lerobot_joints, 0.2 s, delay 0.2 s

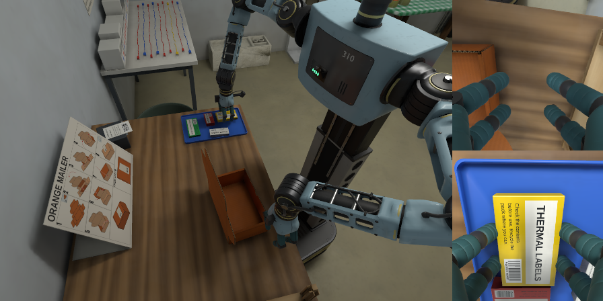R joints 39 91 -102 111 55 -33 -36, 216 -433 36, 0 0 -100, 26 97 0, 52, tips 19 -33 130, 19 35 131, -19 35 131, -19 -34 131. L joints 83 56 -110 114 75 -69 -38, 401 215 170, 0 0 -100, 17 99 0, 34, tips 19 25 131, 19 -25 131, -19 -25 131, -19 25 131. Torso joints 852. Base. Camera 680 408 897, -31 -57 -76, -88 48 0
{"right_j1.pos": 39.0, "right_j2.pos": 91.1, "right_j3.pos": -101.9, "right_j4.pos": 111.4, "right_j5.pos": 55.1, "right_j6.pos": -33.5, "right_j7.pos": -35.5, "right_grip.pos": 47, "right_thumb_x.pos": 18.9, "right_thumb_y.pos": -33.1, "right_thumb_z.pos": 130.5, "right_index_x.pos": 18.6, "right_index_y.pos": 35.2, "right_index_z.pos": 130.9, "right_middle_x.pos": -18.6, "right_middle_y.pos": 34.9, "right_middle_z.pos": 130.9, "right_ring_x.pos": -18.6, "right_ring_y.pos": -33.5, "right_ring_z.pos": 130.8, "left_j1.pos": 82.8, "left_j2.pos": 56.3, "left_j3.pos": -109.6, "left_j4.pos": 114.4, "left_j5.pos": 74.8, "left_j6.pos": -68.8, "left_j7.pos": -37.9, "left_grip.pos": 31, "left_thumb_x.pos": 18.5, "left_thumb_y.pos": 25.4, "left_thumb_z.pos": 131.3, "left_index_x.pos": 18.6, "left_index_y.pos": -25.3, "left_index_z.pos": 130.9, "left_middle_x.pos": -18.6, "left_middle_y.pos": -25.2, "left_middle_z.pos": 131.2, "left_ring_x.pos": -18.6, "left_ring_y.pos": 25.2, "left_ring_z.pos": 131.2, "t1.pos": 852.2, "forward.pos": 0.0, "left.pos": 0.0, "turn_left.pos": 0.0}

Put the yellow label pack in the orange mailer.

{"right_j1.pos": 43.7, "right_j2.pos": 88.3, "right_j3.pos": -95.1, "right_j4.pos": 123.3, "right_j5.pos": 54.1, "right_j6.pos": -50.1, "right_j7.pos": -26.8, "right_grip.pos": 33, "right_thumb_x.pos": 18.8, "right_thumb_y.pos": -18.3, "right_thumb_z.pos": 127.1, "right_index_x.pos": 18.6, "right_index_y.pos": 11.0, "right_index_z.pos": 125.1, "right_middle_x.pos": -18.6, "right_middle_y.pos": 10.6, "right_middle_z.pos": 125.2, "right_ring_x.pos": -18.6, "right_ring_y.pos": -10.7, "right_ring_z.pos": 125.2, "left_j1.pos": 82.7, "left_j2.pos": 56.3, "left_j3.pos": -109.6, "left_j4.pos": 114.3, "left_j5.pos": 74.9, "left_j6.pos": -68.8, "left_j7.pos": -38.0, "left_grip.pos": 31, "left_thumb_x.pos": 18.5, "left_thumb_y.pos": 25.4, "left_thumb_z.pos": 131.7, "left_index_x.pos": 18.6, "left_index_y.pos": -26.0, "left_index_z.pos": 131.4, "left_middle_x.pos": -18.6, "left_middle_y.pos": -25.1, "left_middle_z.pos": 131.5, "left_ring_x.pos": -18.6, "left_ring_y.pos": 25.9, "left_ring_z.pos": 131.4, "t1.pos": 852.1, "forward.pos": 0.0, "left.pos": 0.2, "turn_left.pos": 0.0}
